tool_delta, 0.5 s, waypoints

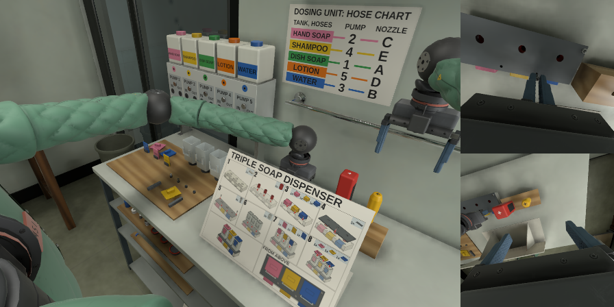R 406 319 511, 0 100 0, 73 0 -68, 110. L 224 596 724, 0 100 0, 73 0 -68, 8. Base. Camera 669, 0 52 85, 100 0 0

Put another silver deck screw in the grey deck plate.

R500500500500500500500 L500499508500500500492 B500500500
